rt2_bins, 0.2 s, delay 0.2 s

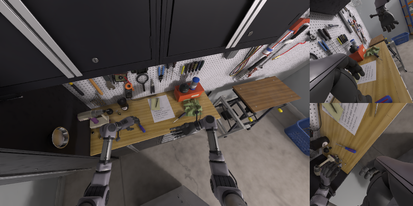R 424 -131 1137, -23 95 23, 3 24 -97, 71, tips 5 4 123, 24 90 125, 5 91 125, -15 91 122, -37 89 109. L 475 151 1034, 10 -34 -94, -59 74 -33, 47, tips 15 -16 124, 23 -78 126, 5 -78 126, -14 -78 122, -35 -78 110. Base. Head 0 60. Camera 227 0 1825, 50 0 -87, 0 -100 0

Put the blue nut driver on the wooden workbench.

1 128 128 128 128 128 128 66 128 128 128 128 128 128 128 128 128 128 128 128 128 128 128 128 128 128 128 128 128 130 128 128 128 128 128 128 128 128 128 128 128 128 128 128 128 128 128 128 128 128
